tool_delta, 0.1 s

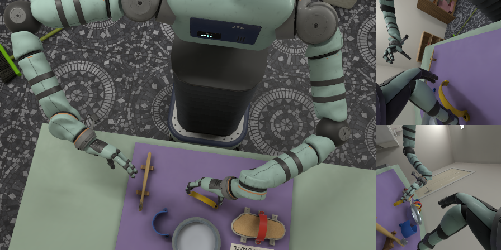R -181 1009 163, 42 71 -57, 72 -64 -27, 81, tips 13 -11 103, 18 89 104, 4 90 106. L 52 1115 99, -19 91 -37, 91 3 -42, 81, tips 13 10 103, 18 -89 104, 4 -90 105. Base. Camera 1170, 0 96 28, 100 0 0

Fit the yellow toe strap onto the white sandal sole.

R500500500t500500501i500500500m500500500 L501500514t500500500i500500500m500500500 B500500500
